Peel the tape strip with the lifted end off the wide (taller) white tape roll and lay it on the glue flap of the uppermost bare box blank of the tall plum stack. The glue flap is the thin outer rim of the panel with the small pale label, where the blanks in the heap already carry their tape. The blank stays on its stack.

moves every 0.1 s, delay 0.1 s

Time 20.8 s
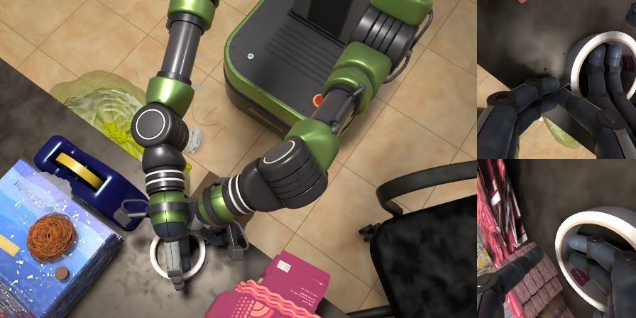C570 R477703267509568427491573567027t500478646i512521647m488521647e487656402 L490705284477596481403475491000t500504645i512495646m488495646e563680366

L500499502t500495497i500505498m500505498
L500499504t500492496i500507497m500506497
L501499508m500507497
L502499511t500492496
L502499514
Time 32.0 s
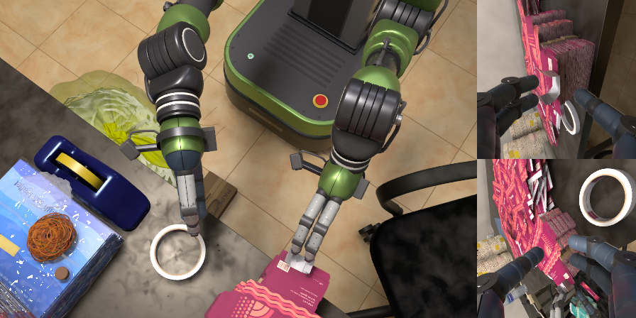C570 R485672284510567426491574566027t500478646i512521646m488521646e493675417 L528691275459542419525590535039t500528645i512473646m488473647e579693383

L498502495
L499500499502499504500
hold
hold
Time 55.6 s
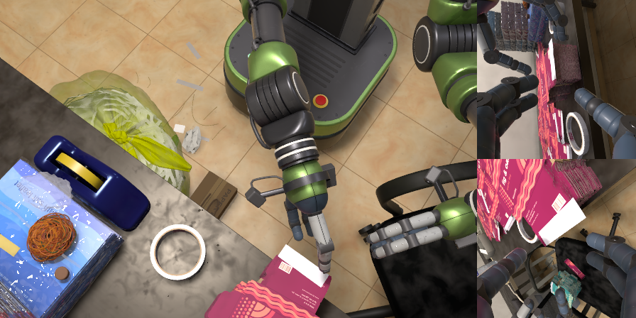C570 R528682281520574436478567571071t500455646i512543647m488543647e508672414 L556686276409531471529595510039t500529645i512473646m488473647e596688369

R484473550500500500500
R488480538
hold
hold
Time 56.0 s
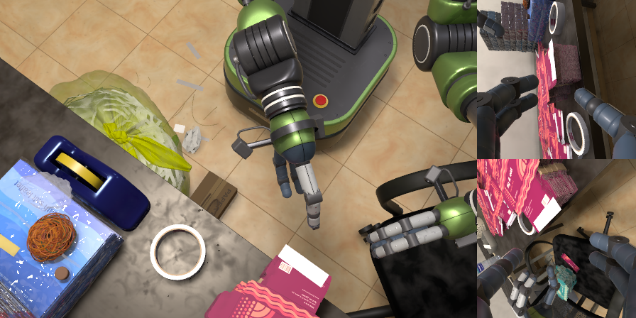C570 R524676294520574436478567571072t500455646i512544646m488544646e506679422 L556686276409531471529595510039t500529645i512473646m488473647e596688369

hold
hold
hold
hold
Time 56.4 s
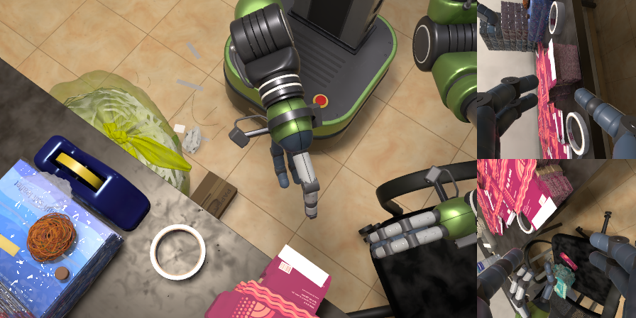C570 R524675294520574436478567571072t500455646i512544646m488544646e506680422 L556686276409531471529595510039t500529645i512473646m488473647e596688369

hold
hold
hold
hold
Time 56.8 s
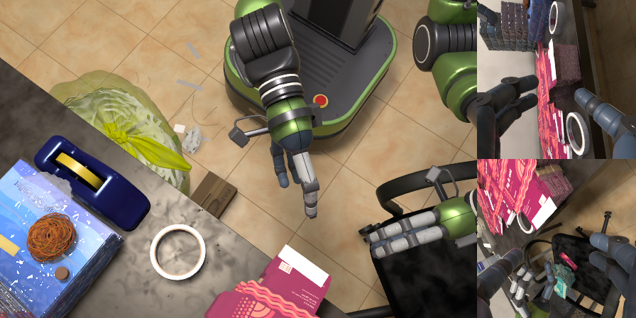C570 R524675294520574436478567571072t500455646i512544646m488544646e506680422 L556686276409531471529595510039t500529645i512473646m488473647e596688369

hold
hold
hold
hold
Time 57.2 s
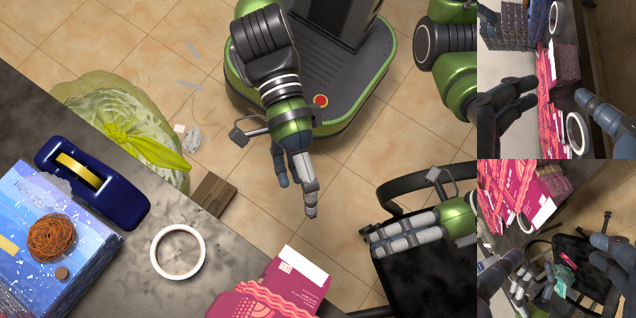C570 R524675294520574436478567571072t500455646i512544646m488544646e506680422 L556686276409531471529595510039t500529645i512473646m488473647e596688369

done
